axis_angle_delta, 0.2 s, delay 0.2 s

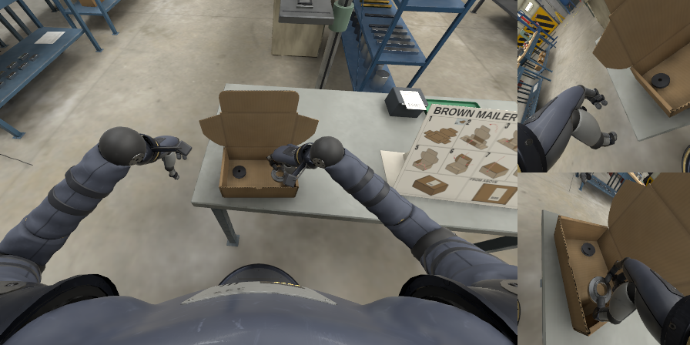R 458 -70 879, 0 -1 -100, 71 70 -1, 19, tips 17 23 107, 17 69 108, 6 45 62, -10 43 56, -22 42 51. L 445 237 943, -7 0 -100, -100 0 7, 57, tips 15 -11 124, 24 -82 125, 6 -83 125, -10 -40 66, -21 -39 59. Base. Head 0 59. Camera 119 1 1440, 52 0 -85, 0 -100 0

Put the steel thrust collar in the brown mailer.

right position: 0.0 0.1 -5.9; rotation: 0.91 -0.07 0.40 0.6; gripper: 0.4; thumb: 0.1 0.9 -0.3; index: 0.2 -1.0 -0.4; middle: 0.0 0.0 0.0; ring: 0.0 0.0 0.1; little: 0.0 0.0 0.0
left position: 0.0 0.0 0.0; gripper: 5.7; thumb: 0.0 0.0 0.0; index: 0.0 0.0 0.0; middle: 0.0 0.0 0.0; ring: 0.0 0.0 0.0; little: 0.0 0.0 0.0
base: 0.0 0.0 0.0
head: -0.1 0.0
